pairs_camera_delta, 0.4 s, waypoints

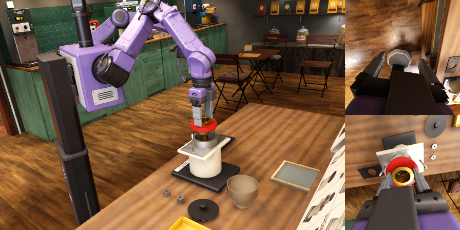R 110 15 1009, 8 92 38, -63 34 -70, 58. L 75 -255 1612, 8 92 38, 52 28 -80, 94. Base. Camera 633, -8 -92 -38

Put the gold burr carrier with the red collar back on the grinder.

R: position x=+0 y=+0 z=+2 rotation rx=+0.3 ry=+0.2 rz=-0.3 grip=-10 | L: position x=-2 y=+0 z=+1 rotation rx=-0.1 ry=+0.0 rz=+0.0 | base forward=-1 left=+0 turn_left=+0.0
